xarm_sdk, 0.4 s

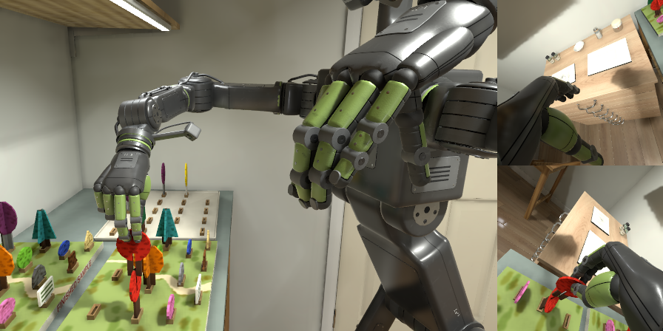R 521 2 1024, 4 12 -99, 35 93 12, 0, tips 15 41 124, 24 53 125, 6 53 125, -10 43 56, -22 42 51. L 358 361 1204, 0 0 -100, -100 0 0, 96, tips 15 12 123, 21 -106 124, 4 -106 125, -13 -107 122, -28 -104 102. Base. Camera 553 587 1282, -36 -90 -24, -93 37 2
right.set_servo_cartesian([520.8, 1.6, 1024.4, 172.9, -0.1, 159.1])
right.set_gripper_position(0)
right.move_thumb(15.2, 41.0, 123.5)
right.move_index(23.7, 53.5, 124.9)
right.move_middle(6.1, 53.2, 124.9)
right.move_ring(-10.1, 42.6, 56.2)
right.move_little(-21.7, 41.9, 51.0)
left.set_servo_cartesian([357.8, 360.6, 1203.6, 179.9, 0.0, -90.0])
left.set_gripper_position(850)
left.move_thumb(15.0, 12.0, 123.1)
left.move_index(21.1, -105.6, 124.2)
left.move_middle(4.0, -106.2, 125.3)
left.move_ring(-12.6, -106.9, 121.5)
left.move_little(-28.2, -104.4, 102.2)
base.move(0.0, 0.0, 0.0)

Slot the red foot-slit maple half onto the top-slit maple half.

right.set_servo_cartesian([521.2, 1.0, 977.6, 173.3, -0.3, 159.1])
right.set_gripper_position(5)
right.move_thumb(20.3, 78.0, 101.6)
right.move_index(18.8, 33.8, 114.9)
right.move_middle(4.6, 34.2, 113.2)
right.move_ring(-10.4, 42.1, 55.9)
right.move_little(-21.2, 41.4, 51.4)
left.set_servo_cartesian([358.4, 360.6, 1203.4, 179.9, 0.0, -90.0])
base.move(-0.1, -0.1, 0.0)
